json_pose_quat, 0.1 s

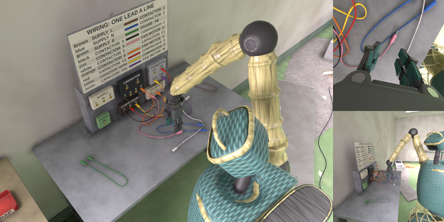R 567 -142 84, 0 -4 -100, -100 -1 0, 48. Base. Camera -189 483 1193, 55 -42 -72, -61 -79 0
{"arm": {"position": [0.567, -0.142, 0.084], "rotation": [0.015, 0.710, -0.704, 0.012], "gripper": 0.048}, "base": [0.000, 0.000, 0.000]}

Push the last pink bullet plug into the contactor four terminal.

{"arm": {"position": [0.557, -0.152, 0.074], "rotation": [0.013, 0.657, -0.753, 0.009]}}
